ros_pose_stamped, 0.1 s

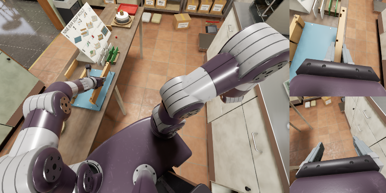R 98 -585 232, 49 -64 -60, -77 -64 6, 94. L 557 -64 117, 51 -51 -69, -71 -70 0, 22. Base. Camera -6 -38 769, 39 -26 -88, -56 -83 0
right_pose: {position: {x: 0.0980, y: -0.5852, z: 0.2321}, orientation: {x: 0.814, y: -0.368, z: 0.395, w: 0.214}}
right_gripper: {position: 0.0940}
left_pose: {position: {x: 0.5570, y: -0.0639, z: 0.1175}, orientation: {x: 0.848, y: -0.354, z: 0.364, w: 0.151}}
left_gripper: {position: 0.0219}
base: {forward: 0.0000, left: 0.0000, turn_left: 0.000}

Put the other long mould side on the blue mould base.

right_pose: {position: {x: 0.0980, y: -0.5850, z: 0.2321}, orientation: {x: 0.814, y: -0.368, z: 0.396, w: 0.215}}
left_pose: {position: {x: 0.5591, y: -0.0624, z: 0.1148}, orientation: {x: 0.851, y: -0.351, z: 0.361, w: 0.148}}
left_gripper: {position: 0.0000}
